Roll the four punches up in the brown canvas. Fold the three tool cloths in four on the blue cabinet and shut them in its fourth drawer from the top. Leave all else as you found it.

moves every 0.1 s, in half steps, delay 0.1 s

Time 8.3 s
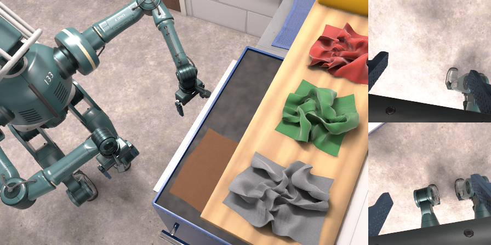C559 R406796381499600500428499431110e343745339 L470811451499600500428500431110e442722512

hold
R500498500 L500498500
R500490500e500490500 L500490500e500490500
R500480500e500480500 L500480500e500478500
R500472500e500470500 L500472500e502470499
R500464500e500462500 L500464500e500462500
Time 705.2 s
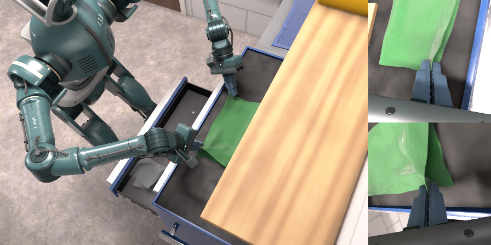C559 R483751376548582532453555430011e382705345 L511753420518576437427553543011e487710529

hold
R499498498 L498498501
L499496503
R496494498500500500503 L499490505500500500503
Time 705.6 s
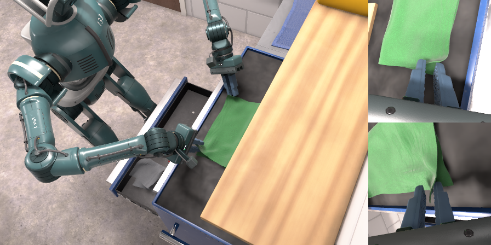C559 R483751376548582532453555430015e382705345 L511752421518576437427553543013e487710529

R493488495 L498486508
R491484492 L497482511
R488482491 L495478512
R485480490500500500504 L495476515500500500504
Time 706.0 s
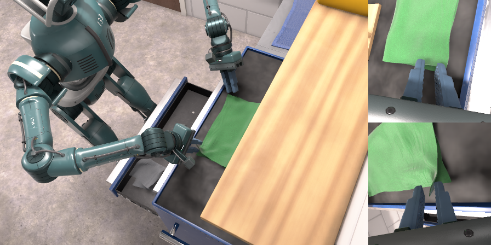C559 R481748374548582532453555430016e380704344 L510749423518576437427553543016e487709532

R483476487 L494474517
R482472485500500500504 L494470522500500500504
R481470483 L494466525
R478466483500500500504 L492464526500500500504
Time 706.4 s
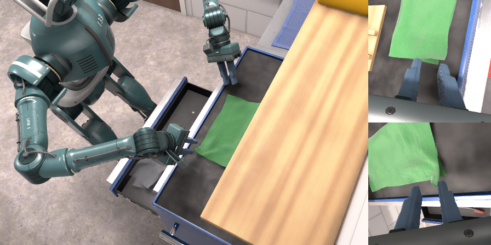C559 R477742371548582532453555430024e376702343 L509742428519576437427553543024e486707536

R475464480 L492462526
R480472486 L493470520
R492488493 L496486509
hold
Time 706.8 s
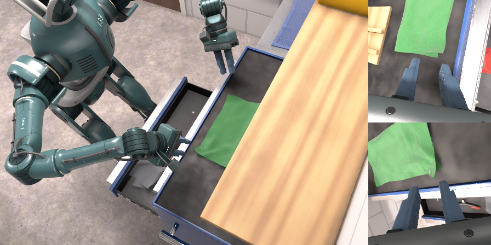C559 R473736368548582532454555430028e372701342 L507736432519576437427553543028e484705540

hold
L500500500
R499498498 L502500499499498503500
R496496498498500501500 L503498498500492504500
R492494493 L505498497502484508500
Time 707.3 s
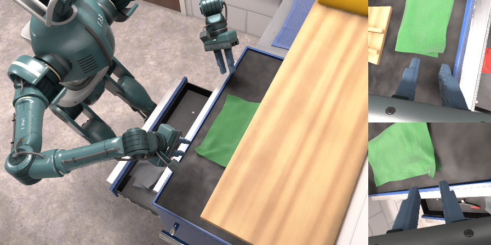C559 R473736368547582532453554430028e372700342 L508736432519576438425552541028e484705539

R488492491498500501500e493490500 L509498495504476511500
R487490489497500502503 L509498492504474514500
R485490490 L509496492504474514500
R482492489497500502500 L509498492503472512503
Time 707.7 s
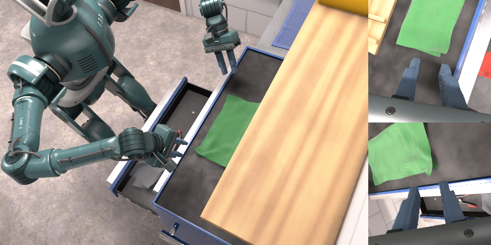C559 R470734365547583530453552429031e369699342 L510735430522580444414543527028e485702534

R482492489 L509498492503472512500
R484492488498500501500 L509500492504472514500
R482492489497498502500 L508500491505474513500
R482492489 L508500491505474513500e502482471
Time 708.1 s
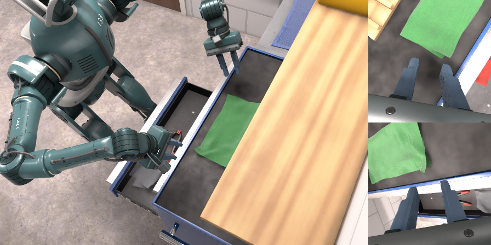C559 R466732363546584529452551428031e366698341 L512735429525583451407534510031e486700528

R481494488497500499500 L509500492504472514500
R480496489496500500503 L509500492504472514500
R480496489497500502500 L508500491504474514500
R481496488 L508500491504474514500
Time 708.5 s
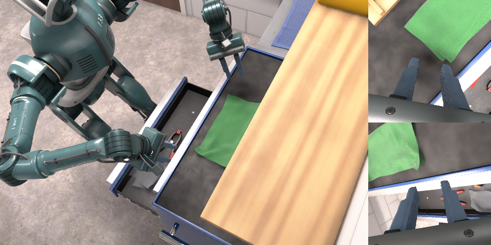C559 R462731361545585527453548426034e362698341 L514735427525588459403524491031e487697522

R480496489498500501500 L507500492503472512500
R480498489497500502500 L507500492503472512503
R479498487497500502500 L508502491505474513500
R479500487497500502503 L509504488504474514500
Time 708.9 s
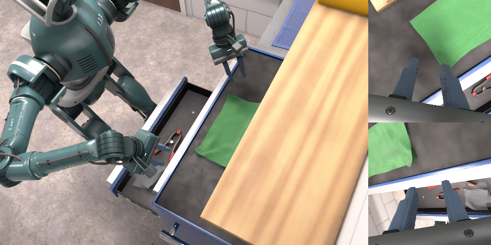C559 R458730358544586525452546426034e358699340 L515735425524591466405514471034e487696515

R477500488496498500500 L507504489504474514500
R477500488496498500500 L507506489504474514500
R477500488495498503500 L507510489504472514500e494492466
R475502489495498503500e482496501 L507514489504472514500
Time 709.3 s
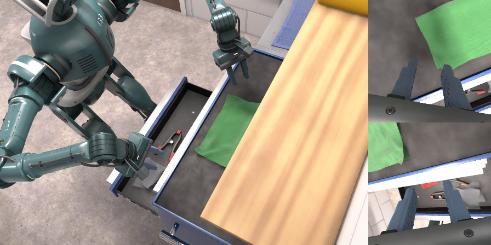C559 R452730355544587522452544424037e354699340 L517736422520595474412505453034e486695507

R474502487496498500500 L507514489504474511500
R473500486496498500500 L506518487504474511500
R471502487495498503500 L508520486504472514500
R472502488495498503503 L508522486504472514500
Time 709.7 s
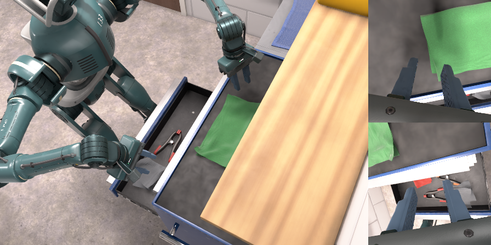C559 R446731352542589519453539421037e349700340 L519741419514597482426498433034e485696499

R472502488 L506522487504474514500
R471500487496498500500 L506524487503474512500
R470502485494498501500 L507524484503474512500
R472502488 L506522487504476511500
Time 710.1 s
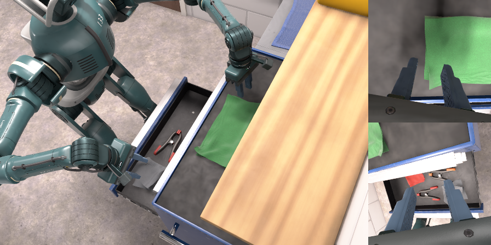C559 R439731349541590516454536419040e343701340 L521746416507599486441493419034e483699490

R481502490498500501500 L504518491503482510500
R488502495 L503510494500488504500
R495502499498498501500
L500500500500500500500
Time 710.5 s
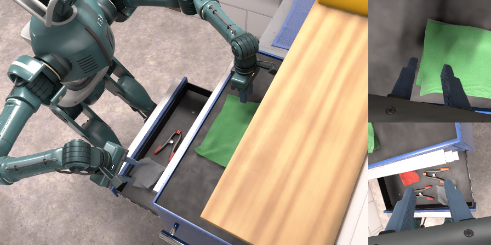C559 R436731347541590516454535418040e341702341 L521748414503599488450491414034e481701485

L500500500
hold
L500502500500500500504
L499506498
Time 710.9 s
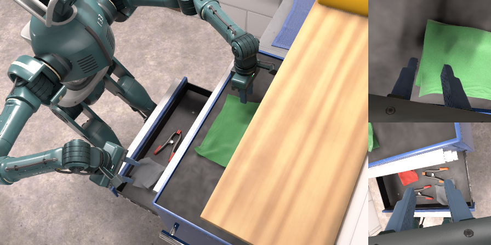C559 R436732347540590516455535418040e341702341 L521749414503599488450492414038e481701485

L499510498
L498512497
L499512498
L499510498502500499500
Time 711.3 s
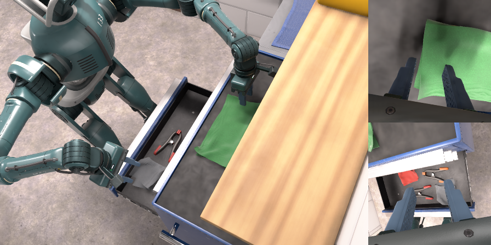C559 R436732347540590516455535418040e341702341 L521751414503599488450491414038e481702485

L499510498
L496510498
L497512499
L500512500
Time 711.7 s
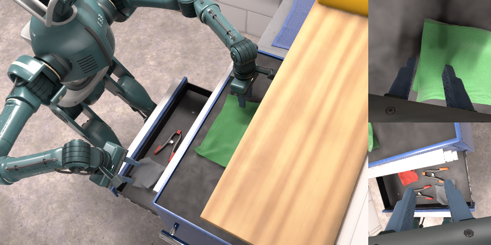C559 R436732347540590516455535418040e341702341 L520753413504599489450492414038e482703485

L500512500
L500510500
L500508500
L500506500
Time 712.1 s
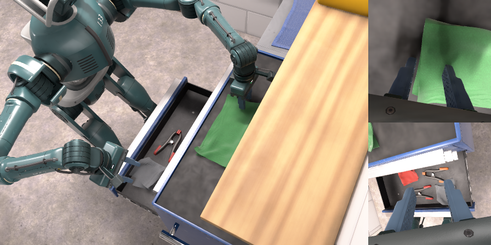C559 R436732347540590516455535418040e341702341 L520756413504599489450492414038e482705485

hold
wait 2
L500502500
L500506500
L500508500
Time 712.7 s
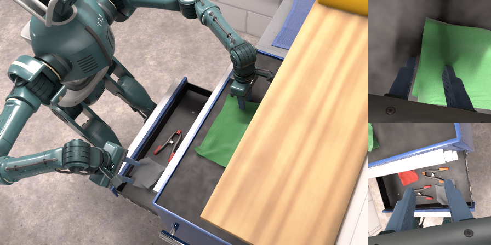C559 R436732347540590516455535418040e341702341 L520756413504599489450492414038e482705485

L500508500
L500508500
L500510500
hold
L500512500
L499512498500500500496
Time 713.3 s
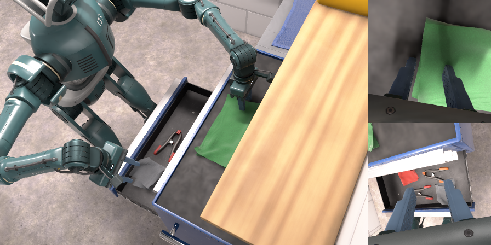C559 R436731348540590516455535418040e341702341 L520757413504599489450493414038e482705485

hold
R502500499 L496510493499502503496
hold
L494510490497500502492
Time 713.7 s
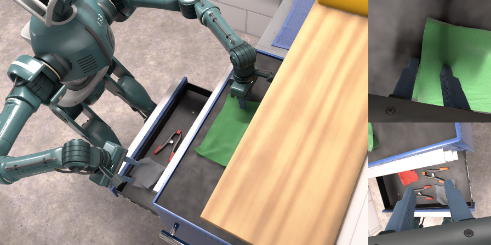C559 R436731348540590516455535418040e341702341 L521757414504599490450494414032e482705485

L493510488497500502500
L493510488498502501495
L493510488
L495510491498500501496
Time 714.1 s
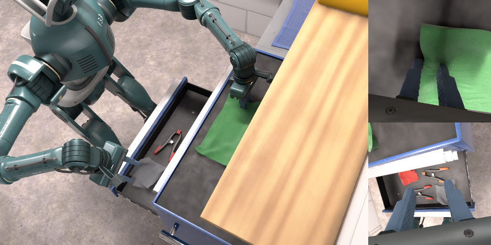C559 R436731348540590516455535418040e341702341 L520757413505599490450494414021e481705484

L494510494
L495510496499500503495
L497510495
L498512497500500500497
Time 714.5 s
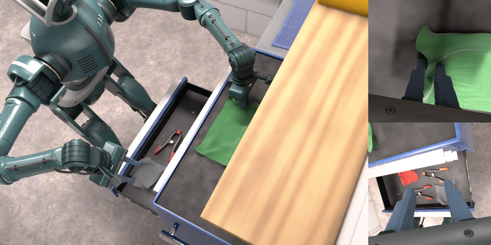C559 R436731347540590516455535418040e341702341 L519757412504599489450492414013e481706484

L497512495
L498510497501500502495
L497512495501500502495
L497512495
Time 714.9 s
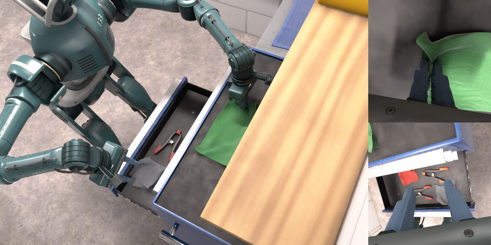C559 R436731347540590516455535418040e341702341 L519757411504599489450492414003e481706483

hold
L498512497
hold
L498510497
hold
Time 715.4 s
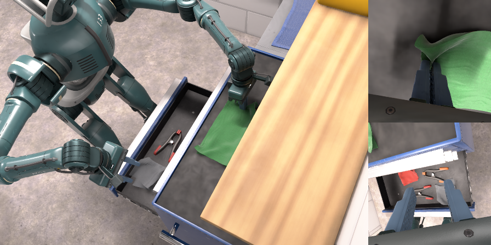C559 R436731348540590516455535418040e341702341 L519757411504599489450492414003e481706483

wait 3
L497506499
L497500499
L500492500
L500486500
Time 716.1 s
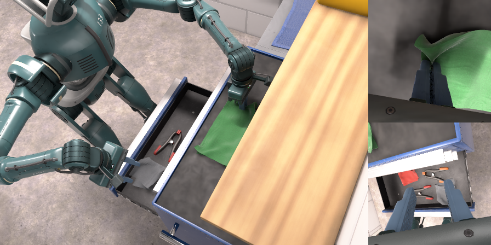C559 R436731347540590516455535418040e341702341 L519757410504599489450492414003e481705483

L499480498500502500500
L499478498
L498476497499500498500
L497474495
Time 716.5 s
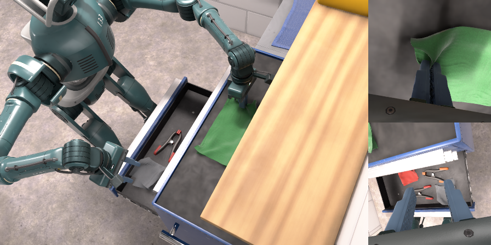C559 R436731347540590516455535418040e341702341 L518752410504599489449492414003e480703482

L497478495
L497484495499500498500
L498490497
L500496500
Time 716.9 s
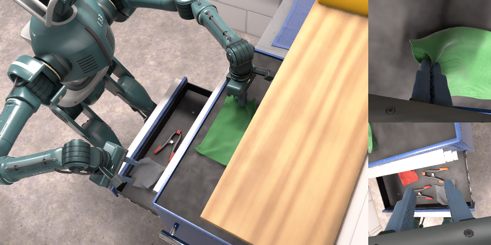C559 R436731347540590516455535418040e341702341 L518748409505599488450492414003e480701481

hold
hold
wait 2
L504502507
L508502514
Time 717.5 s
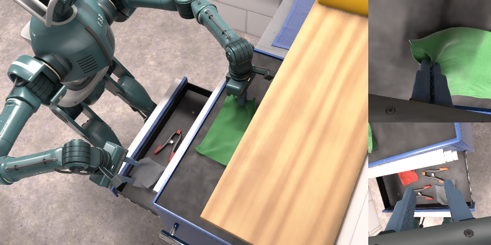C559 R436731347540590516455535418040e341702341 L518748410505599488450492414003e480701482

L512500521
L515500526
L516500528
L517502529
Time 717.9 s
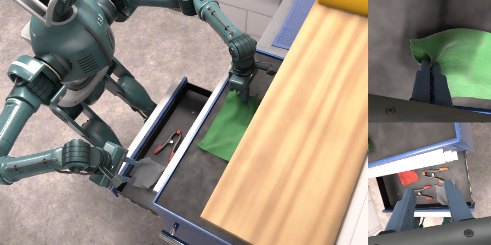C559 R436731347540590516455535418040e341702341 L521748415505599488450492414003e482702487

L515502530499500498500
L517500529
L516500528e506494526
L516502528
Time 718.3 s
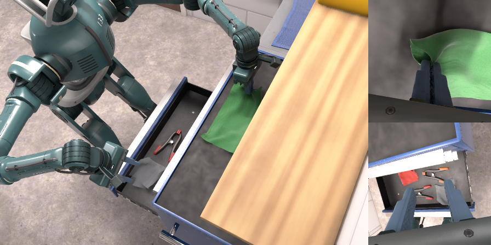C559 R436731347540590516455535418040e341702341 L525748421506599488449492414003e484701493

L516500528
L517502529
L516502528499500498500
L517500529
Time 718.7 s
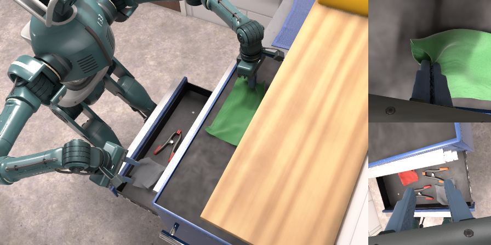C559 R436731347540590516455535418040e341702341 L529748428506599487449492414003e486702499

L517500529
L516502528
L516502528499498498500
L516500528
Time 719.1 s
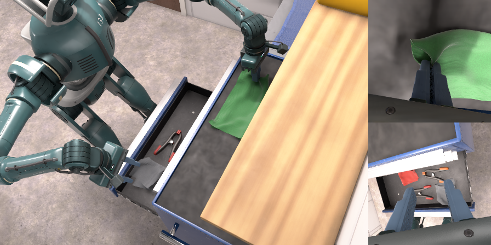C559 R436731347540590516455535418040e341702341 L532749434507599487450492414003e487702504

L517500529
L516500528
L513500522
L509500516
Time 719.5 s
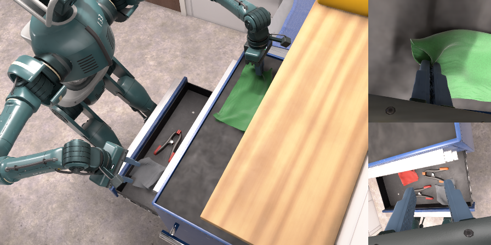C559 R436731347540590516455535418040e341702341 L536749440508599486450492414003e487703508

hold
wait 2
L500500500
L500496500
L498488497501500497500e497486502
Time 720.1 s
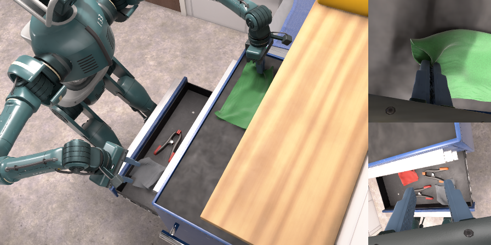C559 R436731347540590516455535418040e341702341 L536749441508599487450492414003e488703508

L495478491500500496500
L492470486501500495500
L490468483502500496500
L489468481501500495500
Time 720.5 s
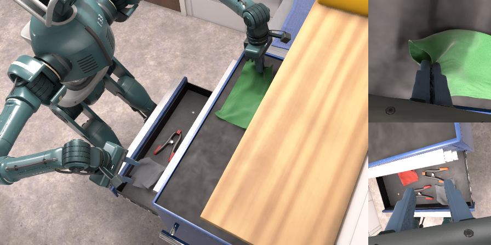C559 R436731347540590516455535418040e341702341 L535743439511599487450494414003e487699507

L489472481501500495500
L488474479503500494500
L486476476503500494500
L484476472504500495500
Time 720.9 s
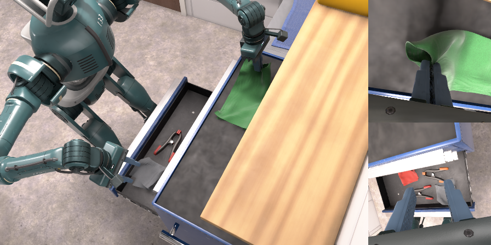C559 R436731347540590516455535418040e341702341 L532737433516598489450499414003e485696503

L484478472506500494500
L484484472505500493500
L483488471505500493500
L482490469505500493500
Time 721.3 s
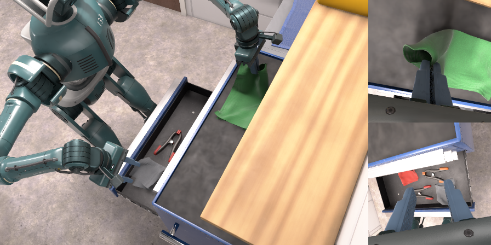C559 R436731347540590516455535418040e341702341 L529733428520598493450504414003e483693497

L482494469505500493500
L482496469505500493500
L482498469507502492500e486488469
L482500469508500493500e483488466
